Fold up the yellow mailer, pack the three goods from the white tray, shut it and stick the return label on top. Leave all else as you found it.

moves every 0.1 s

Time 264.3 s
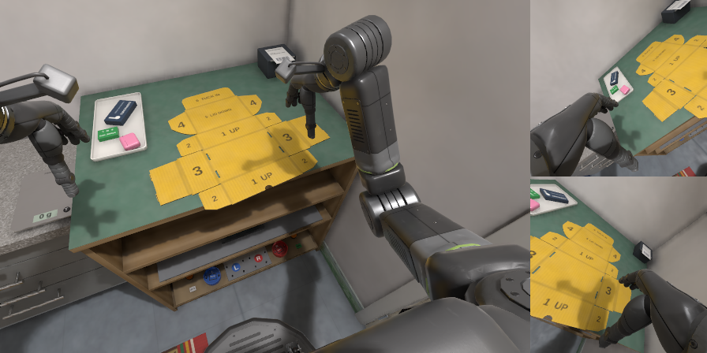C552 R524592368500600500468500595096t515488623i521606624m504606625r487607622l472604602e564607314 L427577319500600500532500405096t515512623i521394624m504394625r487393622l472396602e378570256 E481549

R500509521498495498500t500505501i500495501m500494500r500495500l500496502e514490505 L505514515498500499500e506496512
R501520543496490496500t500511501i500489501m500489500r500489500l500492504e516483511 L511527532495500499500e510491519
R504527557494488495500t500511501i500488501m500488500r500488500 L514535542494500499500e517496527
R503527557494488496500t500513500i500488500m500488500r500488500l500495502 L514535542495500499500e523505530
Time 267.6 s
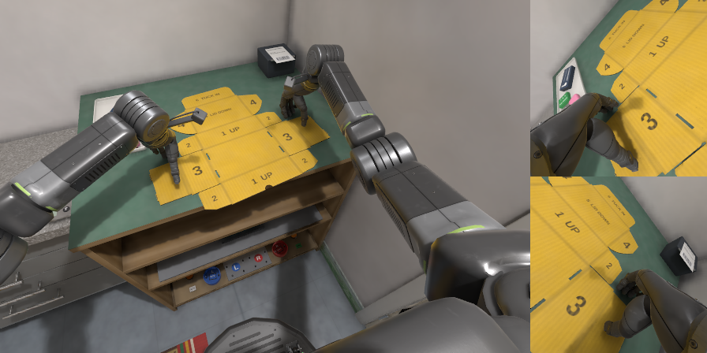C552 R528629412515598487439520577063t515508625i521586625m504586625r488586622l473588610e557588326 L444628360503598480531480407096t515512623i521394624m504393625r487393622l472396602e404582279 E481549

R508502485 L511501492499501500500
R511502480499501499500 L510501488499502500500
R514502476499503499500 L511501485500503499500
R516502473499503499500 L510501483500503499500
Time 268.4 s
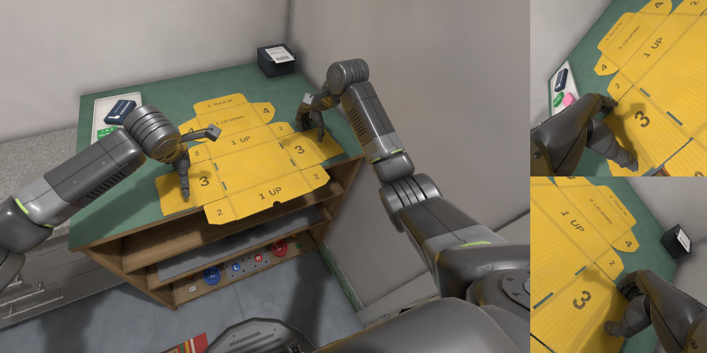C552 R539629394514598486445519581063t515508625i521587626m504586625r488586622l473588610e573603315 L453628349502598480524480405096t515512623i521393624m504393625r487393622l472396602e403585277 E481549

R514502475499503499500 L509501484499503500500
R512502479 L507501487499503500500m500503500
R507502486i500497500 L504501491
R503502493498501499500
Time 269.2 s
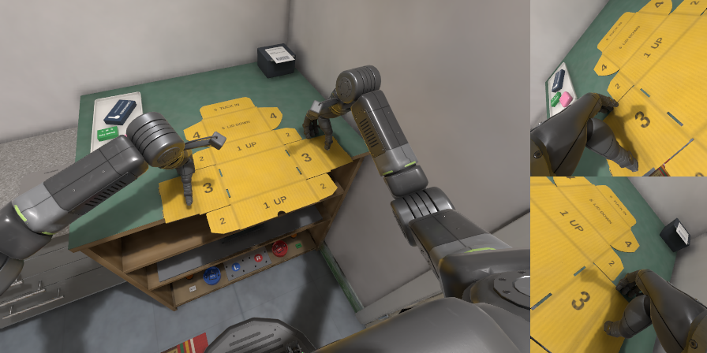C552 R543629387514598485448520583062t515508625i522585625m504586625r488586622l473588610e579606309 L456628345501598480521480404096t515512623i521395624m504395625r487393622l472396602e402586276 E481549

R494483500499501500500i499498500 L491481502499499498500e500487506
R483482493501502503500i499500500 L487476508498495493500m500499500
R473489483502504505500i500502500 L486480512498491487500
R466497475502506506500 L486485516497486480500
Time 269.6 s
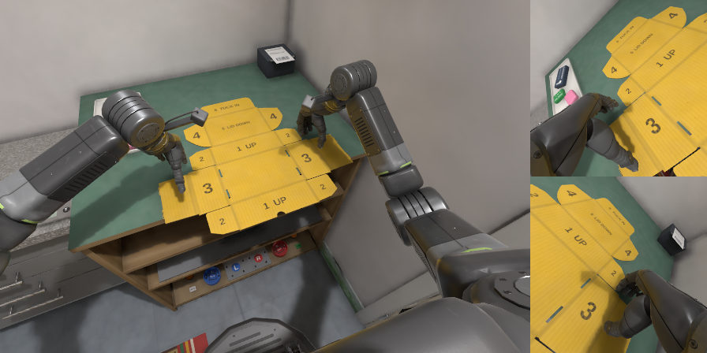C552 R535624384508599486450516585062t515508625i521584625m504586625r488586622l473588610e577607310 L451620349515596478526474407096t515512623i521395624m504394625r487393622l472396602e400583276 E481549

R463498472502507507500 L486488519497483475500
R462501470502507507500i500501500 L486491520497482473500
R462501470503507507500 L487492520496482473500
R462501470503507508500 L487491519496482474500
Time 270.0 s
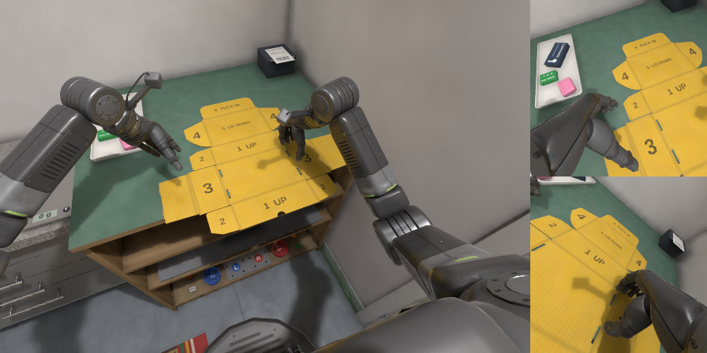C552 R520624372497599490458508590062t515508625i521585625m504586625r488586622l473588610e572615304 L448616358554582481536457417096t515512623i521395624m504394625r487393622l472396602e399586274 E481549

R461501470502507508500 L488491519496481474500
R461501470502507508500 L488492519497481473500
R461501470503507507500 L488493519497481473500
R462502470503507507500 L488493519497481473500
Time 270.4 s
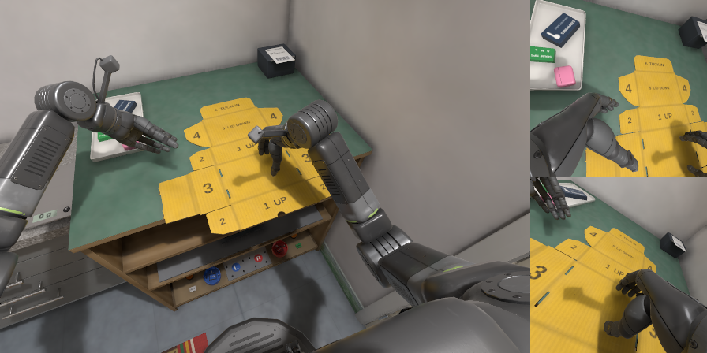C552 R504625361485599494467501594062t515508625i521585625m504586625r488586622l473588610e565622296 L444611367584555496537439430096t515512623i521395624m504394625r487393622l472396602e401589273 E481549

R462502470502506507500 L489493519496481473500
R466503473502506507500 L490493518496482474500
R471504477502505506500e490509485 L490493518497482474500
R482508485501503504500e499505490 L491493518497481474500
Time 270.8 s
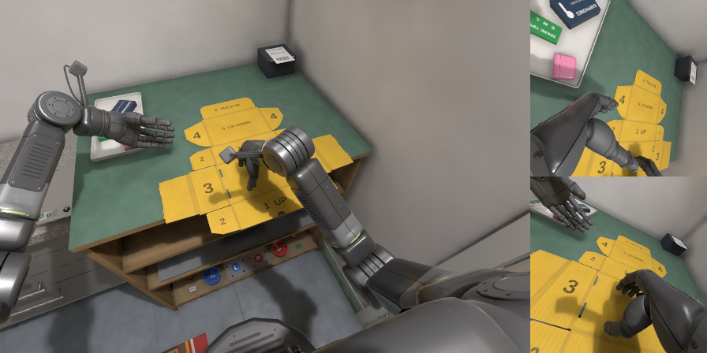C552 R491626351476597499475495597062t515508625i521585625m504586625r488586622l473588610e558627288 L441607376596521518527424442096t515512623i521395624m504394625r487393622l472396602e404593273 E481549

R491510492501501502500 L492493518496481473500
R497510496503501502500 L492494517496482473500
R499507496506500502500 L493497516497483476500
R501503495510500504500 L495508510498488483500
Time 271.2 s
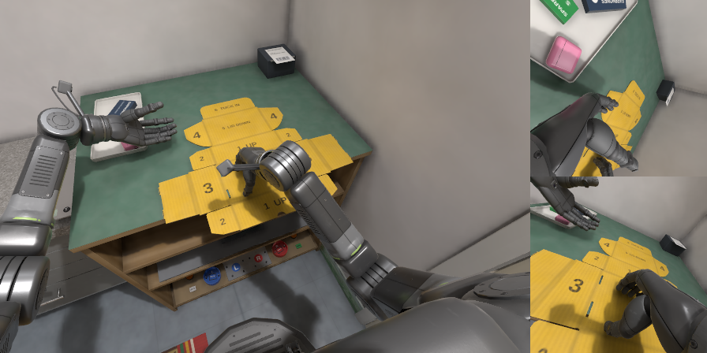C552 R489629350474596503476491597062t515508625i521585625m504586625r488586622l473588610e559629284 L438605384592492538513414450096t515512623i521395624m504394625r487393622l472396602e408598273 E481549

R502501495514500505500 L498517505499493491500
R502502494516500506500 L499516501500497496500
R501501494516500506500 L499506499500499499500
R500502496510500504500t499500500
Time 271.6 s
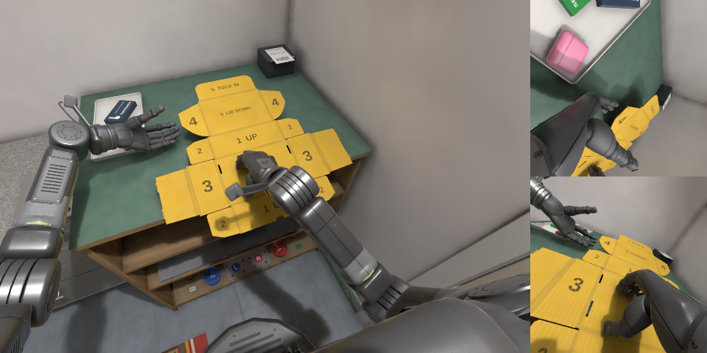C552 R490628349465591523478468592062t515508624i521585625m504586625r488586622l473588610e565632274 L437610386588484544508413452096t515512623i521395624m504394625r487393622l472396602e411600273 E481549

L501499499
L511500503
R499503499501500500500 L522501506e511496510
L529501508
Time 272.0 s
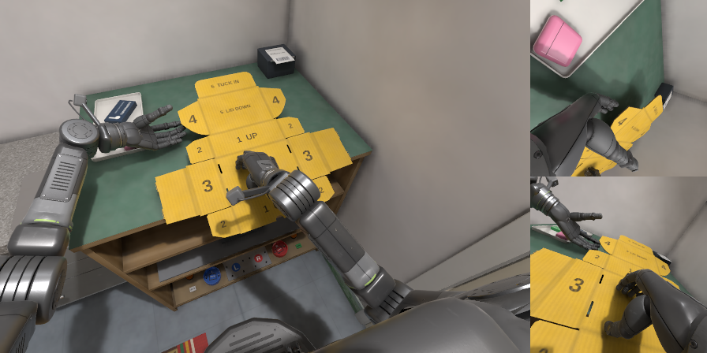C552 R490628349464590525478466592062t515508624i521585625m504586625r488586622l473588610e566632272 L443610388588484544509413452096t515512623i521395624m504394625r487393622l472396602e413600274 E481549

L529500508
L529500508
L527500507
L521496504
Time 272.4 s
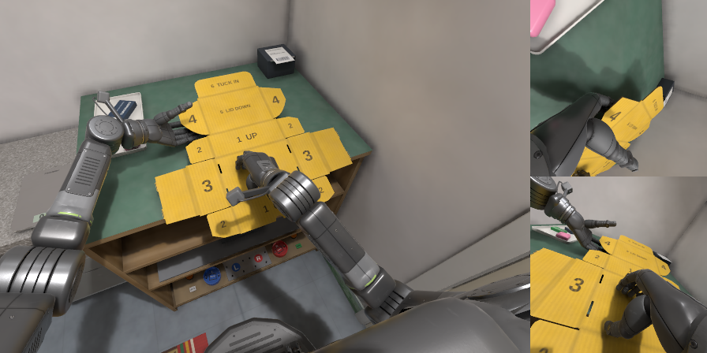C552 R490628349464590525478466591062t515508624i521585625m504586625r488586622l473588610e566633272 L454610392588485544509413452096t515512623i521395624m504394625r487393622l472396602e418600278 E481549

R499504500499500499500 L515492500
R499505502492500497500 L506492498501501499500
R498506504485500494500 L502497498502503498500
R497506506481500493500t500499500 L500500498503505498500
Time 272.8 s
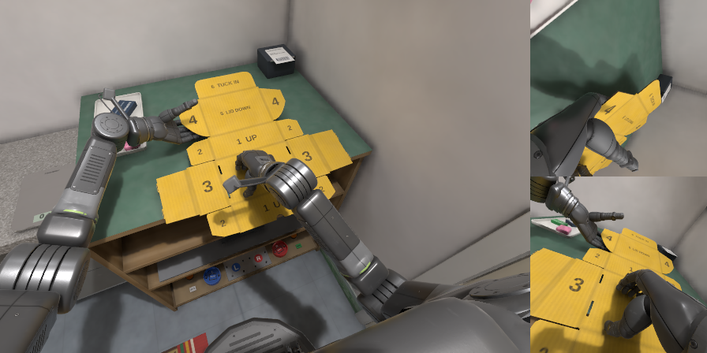C552 R489629350469594513477480595062t515509624i521585625m504586625r488586621l473588610e563632277 L457608392589482541506413450096t515512623i521394624m504394625r487393622l472396602e420600279 E481549

R497507505480500492500 L500501496504506498500i499500500
R498507504479499492500t500499500e488486536 L501501492504508500500
R498507502480499493500e490485533 L502499488505509501500
R499505501486500495500 L504489479510512501500
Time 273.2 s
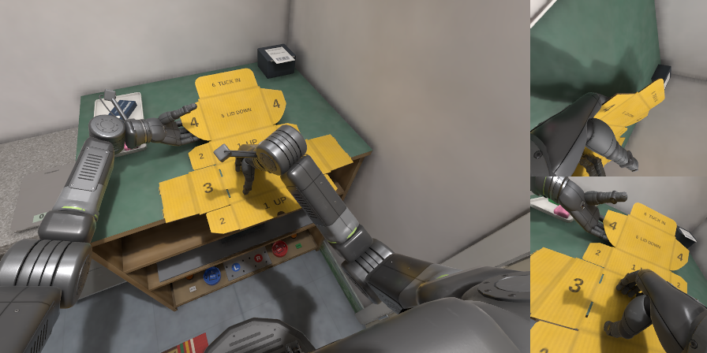C552 R489629351478597489476505597062t515508624i521585625m504585625r488585621l473588610e557626291 L458609389593480530500417444096t515512623i521393624m504393625r487393622l472396602e421598280 E481549

Rt500501500r499501501 L506481471515515500500
R500508496m499501501r499502501 L507480467518516501500i500502501
L509485467519514502500
Rm499501501 L510492468519513504500m499502501
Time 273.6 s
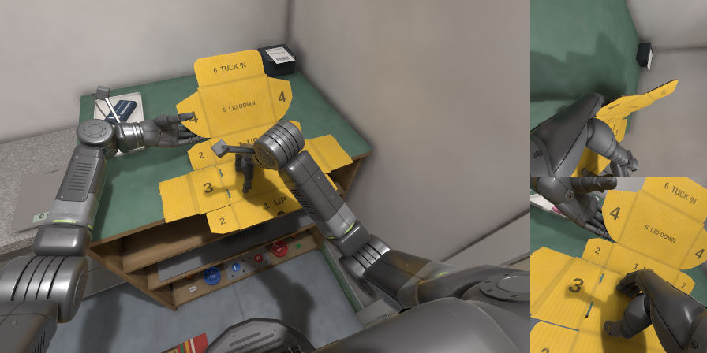C552 R489629351479597488476507597062t515508624i521585625m504585625r488585621l473588610e556625292 L461602375597478505489433426096t515512623i521395624m505392625r488391621l472396602e419603275 E481549

Rm499501501r499502502 L510495468520513505500r499502501
L509499470522514508500i500499500r499503501
L509503470523514509500
Rm499501501r498502501 L508506471523515511500m499503500r499504501
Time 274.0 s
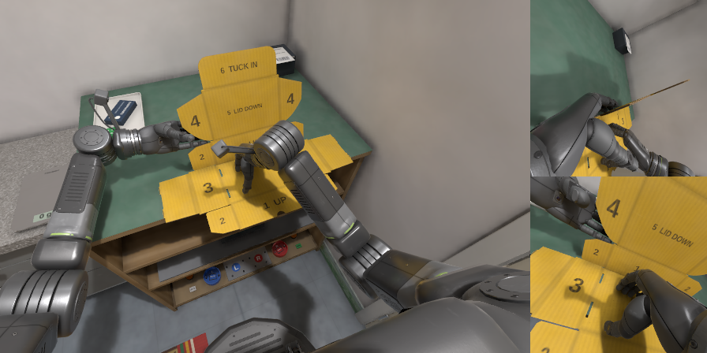C552 R489629351479597488476507597062t515508624i521585625m504585625r488586622l473588610e556625293 L465602363598492481480457412096t515512623i521394624m504392625r488392621l472396602e419607272 E481549

L507510472523515511500e498501498
L506511475524514512500m499503500r499504501e497499500
L505514477524514512500
L505516479524514513500r499503501
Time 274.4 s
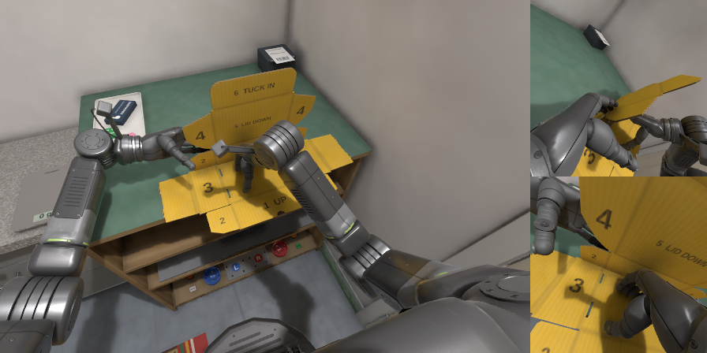C552 R489629351479597488476507597062t515508624i521585625m504585625r487586622l473588610e556625293 L468608353592518464467484407096t515512623i521394624m504394625r488394621l472396602e417609269 E481549

L503516483520512512500
L500503496503502503500
L497489510483491491500r499502501
Rm499501501r499503501 L494481523470484484500
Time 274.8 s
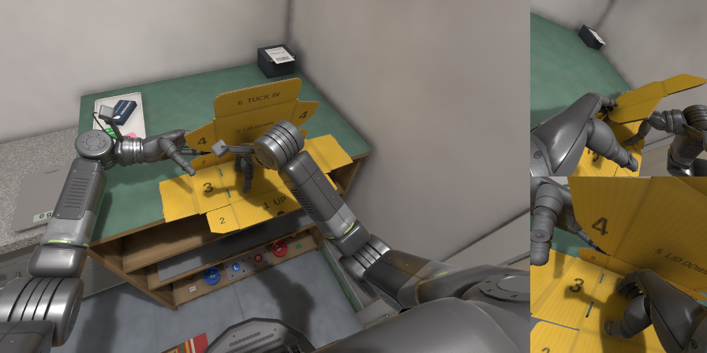C552 R489629351479597488476507597062t515508624i521585625m504585625r487586622l473588610e556625293 L468609352591521464466485407096t515512623i521394624m503394625r487394622l472396602e417609269 E481549

L492480531466481482500m500501501
L490483535465480482500m500500501
L488489536467480484500m501499500r500501500
Rm500502501 L487495535470482487500
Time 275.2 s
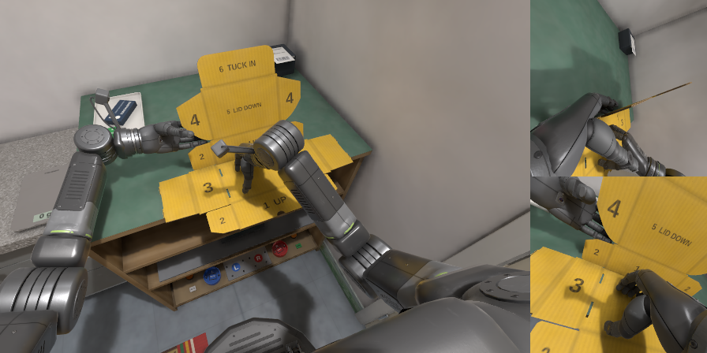C552 R489629351479597488476507597062t515508624i521585625m504586625r487586622l473588610e556625293 L463602369598484492484445418096t515512623i521394624m504395626r487394622l472396602e418606272 E481549

L488501533474484491500r501500500
L490506531478486494500m500499500
L491509528481487497500r501499500
L494507517488491499500
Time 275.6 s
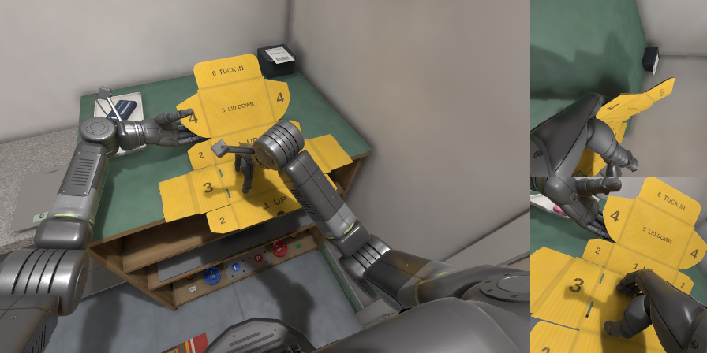C552 R489629351479597488476507597062t515508624i521585625m504586625r488586622l473588610e556625293 L459604382596477516493424436096t515512623i521394624m504394626r488394622l472396602e420601278 E481549

L498503506
hold
hold
hold
R501498498496499500500 L492502499t500495501i500509501m500506499r500505500l500504502
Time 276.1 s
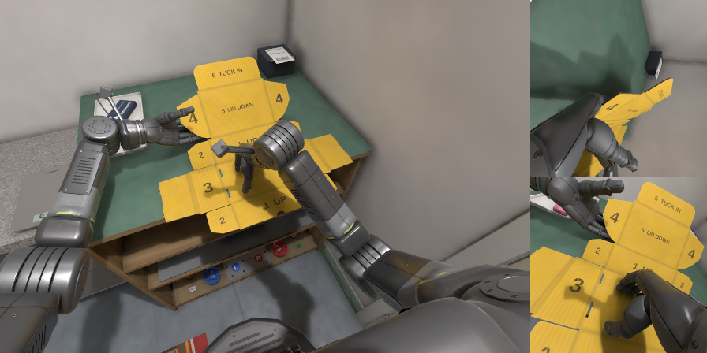C552 R489629351479597488476507597062t515508624i521585625m504586625r488586622l473588610e556625293 L459604383596478518494422437096t515512623i521394624m504393626r488394622l472396602e420600278 E481549

R501488498496498500500 L484504498t500489501i500515501m500511499r500511500l500508504
R504483502499492500500m499500500 L475503495t500488501i500514501m500512500r500511499
R506483505502485499500m500499499r501499499 L472500490t500487500i500512500m500513500r500510499l500505502
R511489508504477499500m500498499r501498499 L468499486501501500500t500488500i500512500m500513500r500511500l501506503
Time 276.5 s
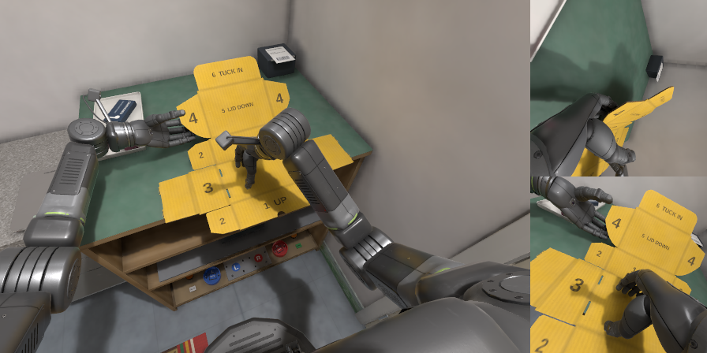C552 R490625351480597485469508595063t515508624i521585625m503587626r486589623l473588610e557623296 L453606382596478518494422437078t515501624i521409625m504405625r488405622l472403606e417599277 E481549

R514493511505471499500 L468498484501501501500t500488500i500504500m500512500r500513500l501510503
R515497512505469499500r500499500 L469498484501501503500t500494500i500505500m500505500r500505500l500512502
R515497512505469500500 L474497484501502506500t500496500m500504500r500505500l500508501e483491496
R514497512506468500500 L483497485502504512500t500493500i500505500m500501500l500503500
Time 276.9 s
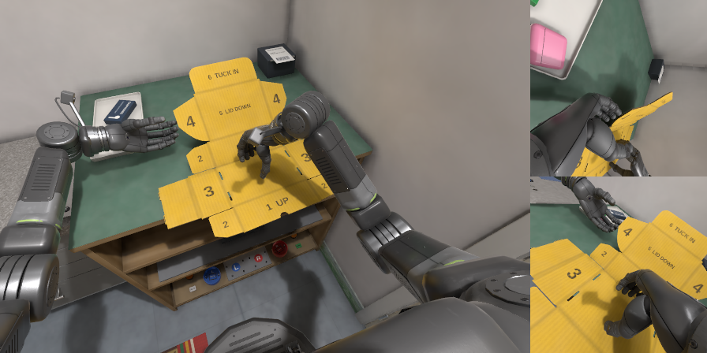C552 R497622357489598485431503572062t515508624i521585625m504586625r487586622l473588610e566618302 L439605376597482516496423436055t515488624i521419625m504418625r488416621l472416609e410599273 E481549

R515496512506468500500 L492497485503506518500t501480497i500511498m500506499l500501500
R515497511506469499500 L500497485504507522500t500498500i500502500m500501500
R515497511506469499500 L501497485505507523500t500506500i500496500
R514497511506468499500 L503497485505508523500t499511501
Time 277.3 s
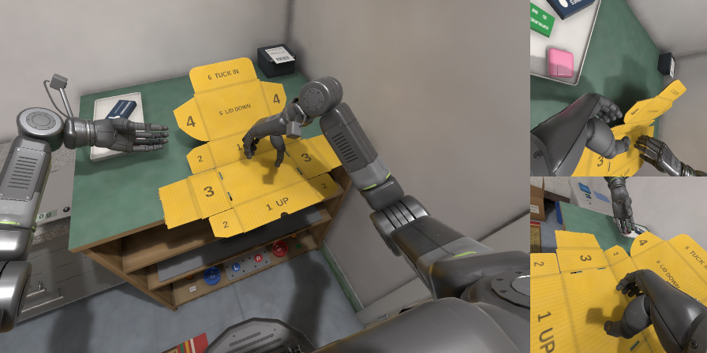C552 R503621362495599490406499535062t515508624i521585625m504586625r487586622l473588610e571611308 L438606370599509508512427432045t515481624i521423625m504420625r488419622l472417609e403596270 E481549

R514497511506468499500 L504497485504508524500
R515497511506469499500 L504497486504508524500
R515498510506470499500 L504499486505507524500
R512503508505475500500 L506503487505508524500
